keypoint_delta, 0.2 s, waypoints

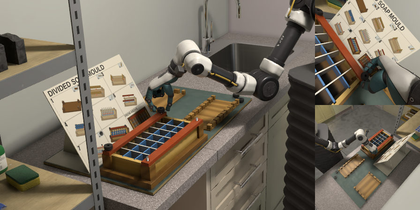R -28 700 1629, 1 100 1, -99 1 17, 32, tips 15 23 125, 24 70 126, 6 70 126, -10 40 64, -22 40 58. Base. Camera 815, -2 39 92, 100 6 0

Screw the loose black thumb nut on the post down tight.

R500500500493500522506500474t500501500i500500500m500501500r500500502l500500500 B500500500
